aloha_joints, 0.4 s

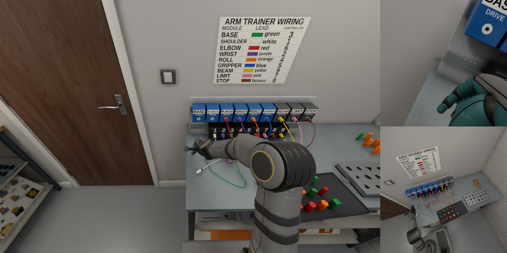R joints 13 26 29 114 53 -10 -30, 558 137 68, 17 36 -92, 97 -20 11, 13, tips 13 21 104, 13 58 106, 5 37 62. Torso joints 534. Base. Camera 25 158 667, 77 -1 -63, -1 -100 0
[0.232, 0.458, 0.503, 1.995, 0.922, -0.182, -0.530, 0.17, 0.013, 0.021, 0.104, 0.013, 0.058, 0.106, 0.005, 0.037, 0.062, 0.534, 0.000, 0.000, 0.000]

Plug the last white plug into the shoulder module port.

[0.366, 0.461, 0.340, 1.949, 1.011, 0.612, -1.038, 0.17, 0.013, 0.021, 0.104, 0.014, 0.058, 0.106, 0.005, 0.037, 0.062, 0.533, 0.000, 0.000, 0.000]
